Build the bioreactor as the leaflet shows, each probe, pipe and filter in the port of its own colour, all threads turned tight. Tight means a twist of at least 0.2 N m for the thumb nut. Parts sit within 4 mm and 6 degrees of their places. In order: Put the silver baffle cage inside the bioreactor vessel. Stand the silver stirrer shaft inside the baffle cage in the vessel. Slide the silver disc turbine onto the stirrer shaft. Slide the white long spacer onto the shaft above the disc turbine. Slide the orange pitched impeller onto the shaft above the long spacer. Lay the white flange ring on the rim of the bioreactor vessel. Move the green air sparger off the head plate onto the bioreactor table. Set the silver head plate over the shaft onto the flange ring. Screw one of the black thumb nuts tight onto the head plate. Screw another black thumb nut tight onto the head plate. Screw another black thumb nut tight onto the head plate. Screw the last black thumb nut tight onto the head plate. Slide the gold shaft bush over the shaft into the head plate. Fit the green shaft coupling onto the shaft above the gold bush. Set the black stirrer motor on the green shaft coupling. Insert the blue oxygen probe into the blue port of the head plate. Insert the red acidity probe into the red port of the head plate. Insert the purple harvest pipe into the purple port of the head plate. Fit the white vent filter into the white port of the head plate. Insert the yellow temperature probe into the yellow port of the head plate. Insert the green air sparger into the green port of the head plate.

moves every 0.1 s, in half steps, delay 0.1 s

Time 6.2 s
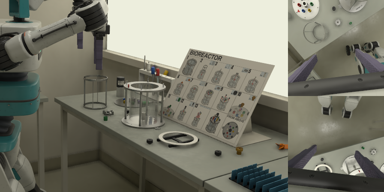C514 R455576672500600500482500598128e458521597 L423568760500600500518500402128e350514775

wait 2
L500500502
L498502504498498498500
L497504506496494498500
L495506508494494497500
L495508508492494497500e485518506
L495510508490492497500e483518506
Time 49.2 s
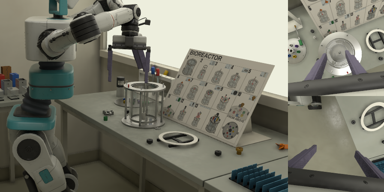C514 R488585643500597474600500501128e453531595 L500588735531594512537500407062e453515795

L408494554495484512500
L408508552495482513500
L412526549495482513500
L427552540495482513500
L449580529493482513500
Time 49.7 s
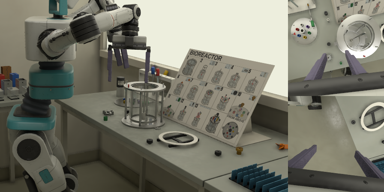C514 R487585643500597474600500501128e453531595 L475590749520597511551499414062e443513813

L464596518493482511500e510540523
L470600515493484511500e512542515
L472600513493484511500e514546518
L473600511493484509500
L473600511493484509500
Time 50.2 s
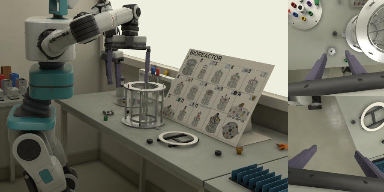C514 R487585643500597474600500501128e453531595 L466617754508599506565499424062e445524820

L472600513491484509500
L477590512491486507500
L481572508493490505500
L487546505498492504500e504524504
L494518503
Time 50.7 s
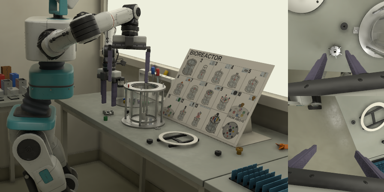C514 R487585643500597474600500501128e453531595 L459640757500600500574500433062e448540824

L500502500500500500500
hold
hold
L502520502
L502538502
L500546502
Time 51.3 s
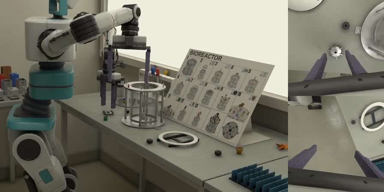C514 R487585643500597474600500501128e453531595 L459643757500600500574500433062e449542824

L500540500
L500524500
hold
hold
hold
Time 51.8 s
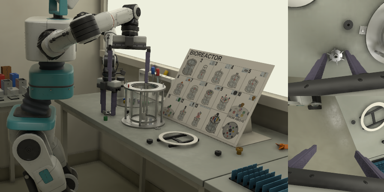C514 R487585643500597474600500501128e453531595 L459651758500600500574500433062e450547823

L500500500500500500460
L500500500500500500460
L500500500500500500460
hold
L500500500500500500460
L500500500500500500460
L500500500500500500460
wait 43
L500488500
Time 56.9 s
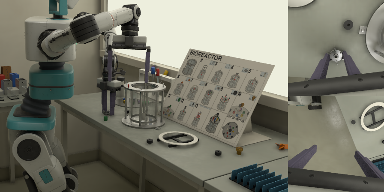C514 R487585643500597474600500501128e453531595 L459651758500600500574500433044e450547823

L500470500
L506446497e492462503
L517426492e492450497
L523414488e490450497
L528410487e488452497
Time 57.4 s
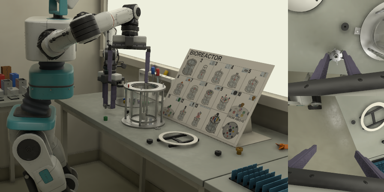C514 R487585643500597474600500501128e453531595 L461640757500600500574500433044e449540823

L528406487e486450497
L528406487
L530406487
L530406487
L534410484
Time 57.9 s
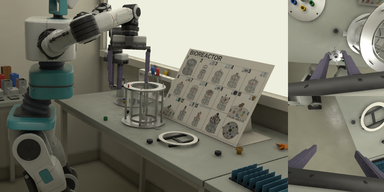C514 R487585643500597474600500501128e453531595 L469614753500600500574500433044e445527822

L543416478
L557430472e514472459
L572448466e526480446
L582460463e533490439
L587466461e535498435
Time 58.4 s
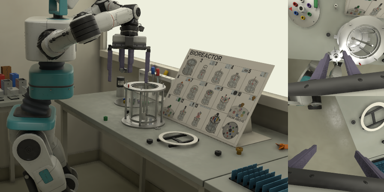C514 R487585643500597474600500501128e453531595 L483593746499600500574500433044e448520813

L587468459e534502431
L587468459e532504425
L574480466e525506434
L551500477
L527510489
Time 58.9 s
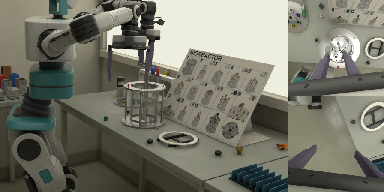C514 R488585643500597474600500501128e453531595 L505585735499600500574501433044e457520793

L512508497
hold
hold
hold
hold
L492504495
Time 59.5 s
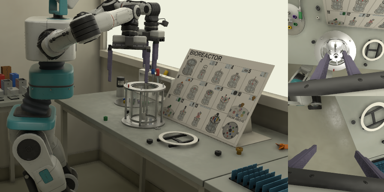C514 R487585643500597474600500501128e453531595 L509586734500600500574500433044e459522790

L485510492
L481514490
L483516490
L490516495
L498516498
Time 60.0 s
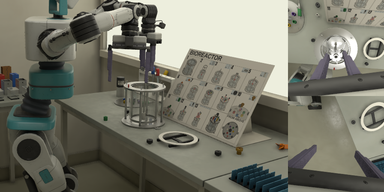C514 R487585643500597474600500501128e453531595 L505589732500600500574500433044e459522791

L500516500
L500514500
L500508500
hold
hold
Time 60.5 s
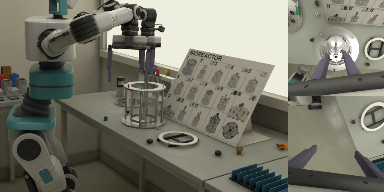C514 R487585643500597474600500501128e453531595 L505593732500600500574500433044e459524791

hold
L496518500
L494538499
L496556500e506518505
L500566500e508522503
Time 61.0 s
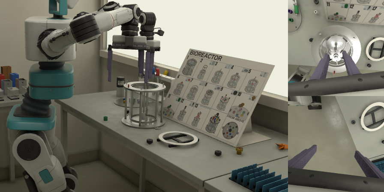C514 R487585643500597474600500501128e453531595 L504599732500600500574500433044e460526792

L500570498e510530501
L500568500e510532501
L500564500e508528501
L500556500
L500544500
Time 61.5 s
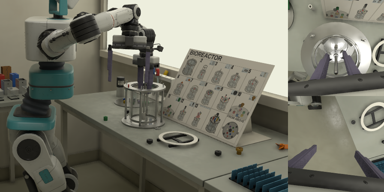C514 R488585643500597474600500501128e453531595 L504617732500600500574500433044e462533792

L500530500
L500514500
hold
hold
L500498500
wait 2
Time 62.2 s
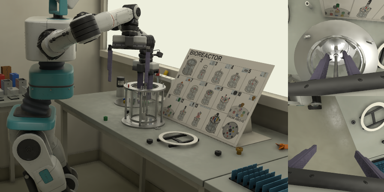C514 R487585643500597474600500501128e453531595 L504623732500600500574500433044e463537792

L500498500
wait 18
L500500500500500500514
hold
hold
hold
L500498500
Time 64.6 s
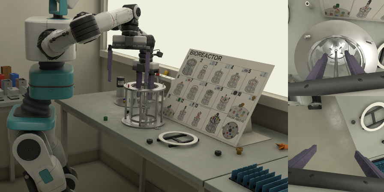C514 R487585643500597474600500501128e453531595 L504623732500600500574500433058e463537792

L500480500
L500454500
L500438500
L500432500
L500428500e488462497
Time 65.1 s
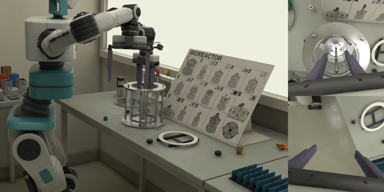C514 R487585643500597474600500501128e453531595 L504612732500600500574500433058e462533793

L500426500e488462497
L500428500e488466495
L500430502
L496440518
L491454543
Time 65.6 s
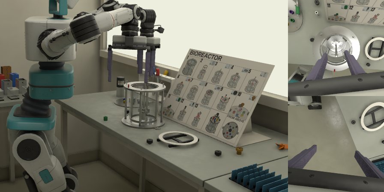C514 R487585643500597474600500501128e453531595 L504592732500600500574500433058e459524792

L488476573
L486494593
L491512600e468506577
L498530596e468512569
L511552582
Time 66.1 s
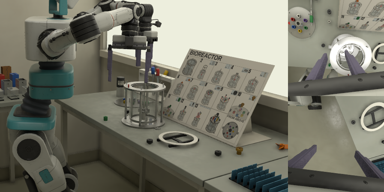C514 R487585643500597474600500501128e453531595 L502589755500600499574499433058e452522809

L525572565
L535584552
L540588543
L540588539e516546500
L540588537e515542496
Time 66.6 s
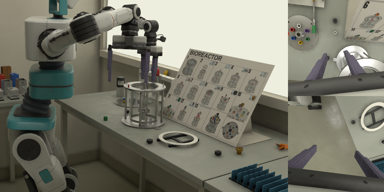C514 R487585643500597474600500501128e453531595 L510611771499600500574500433058e451533817

L540588539e515544494
L538588538e515552494
L533576532e513546491
L525558525e511534489
L517532514
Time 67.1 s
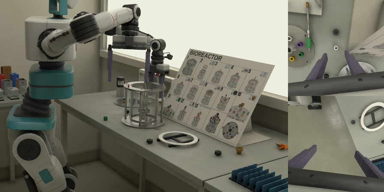C514 R488585643500597474600500501128e453531595 L520633780499600500574500433058e455546815

hold
L502500500
hold
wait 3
L500500498
hold
